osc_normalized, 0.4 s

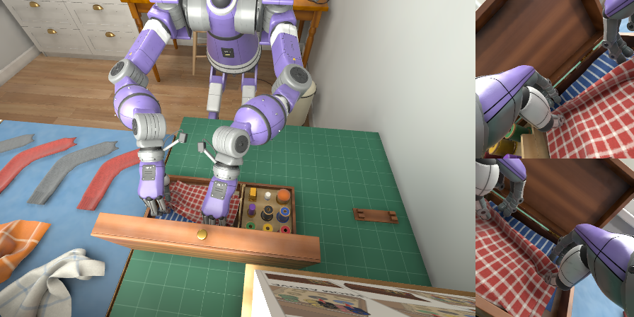R 738 -76 795, 14 6 -99, 98 9 15, 24, tips 15 28 124, 24 67 126, 6 67 125, -10 41 65. L 768 75 801, 14 3 -99, -97 18 -13, 23, tips 15 -28 124, 23 -66 125, 6 -66 125, -10 -41 65. Base. Camera 976 161 1379, -58 -7 -81, -12 99 0

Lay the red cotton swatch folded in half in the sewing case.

[0.014, -0.002, -0.001, 0.000, 0.000, 0.000, 0.54, 0.000, 0.006, 0.002, 0.000, 0.000, 0.000, 0.000, -0.006, 0.004, 0.000, 0.000, 0.000, 0.006, -0.002, 0.000, 0.000, 0.000, 0.000, 0.53, 0.000, 0.000, 0.000, 0.000, 0.000, 0.000, -0.002, 0.007, -0.002, 0.000, 0.000, 0.000, 0.000, 0.000, 0.000]
